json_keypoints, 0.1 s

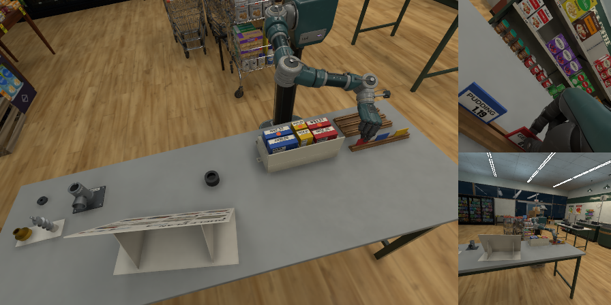R 662 21 871, 33 -30 -90, 93 -6 36, 0, tips 15 40 124, 16 54 125, 6 44 69, -10 40 61, -21 40 55. Base. Camera 1160 -576 1603, -63 5 -78, 21 97 -11
{"arm": {"points": [622.8, 57.0, 978.3, 652.9, 21.8, 867.1, 671.5, 20.6, 874.3], "thumb": [15.0, 40.3, 123.7], "index": [16.4, 53.8, 124.8], "middle": [6.3, 43.8, 68.7], "ring": [-9.7, 39.9, 60.8], "little": [-20.7, 40.0, 54.6]}, "base": [0.0, 0.0, 0.000]}

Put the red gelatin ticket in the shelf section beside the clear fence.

{"arm": {"points": [622.8, 57.2, 979.7, 652.9, 21.9, 868.5, 671.5, 20.7, 875.7], "thumb": [16.1, 48.0, 121.2], "index": [17.4, 45.9, 122.2], "middle": [6.3, 43.7, 66.5], "ring": [-9.7, 39.9, 58.5], "little": [-20.7, 39.8, 53.1]}, "base": [0.2, -0.2, 0.000]}
